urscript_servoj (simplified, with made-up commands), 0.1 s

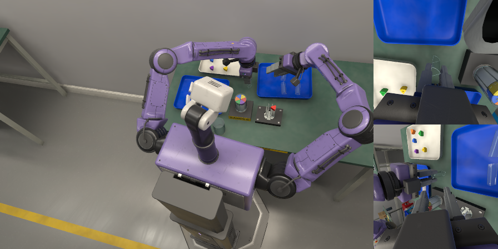R joints 142 36 35 97 13 -63 12, 521 -96 171, 0 70 -71, 29 -68 -68, 34. L joints 127 8 53 84 -24 -80 -8, 517 9 82, 1 -4 -100, -100 -9 -1, 19. Torso joints 592. Base. Camera -252 -227 1257, 35 31 -88, 37 -91 -17
right: servoj([2.4765, 0.6312, 0.6147, 1.6842, 0.2273, -1.1007, 0.2052])
right: rq_move(163)
left: servoj([2.2181, 0.1483, 0.9180, 1.4644, -0.4150, -1.3934, -0.1369])
left: rq_move(204)
set_torso([0.592])
set_base([0.000, 0.000, 0.0000])

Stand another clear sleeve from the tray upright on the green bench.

right: servoj([2.5274, 0.6117, 0.5435, 1.6807, 0.3029, -1.1308, 0.4254])
left: servoj([2.1797, 0.1182, 0.9072, 1.4590, -0.4653, -1.3800, -0.1925])
left: rq_move(215)
set_base([0.000, 0.000, -0.0003])
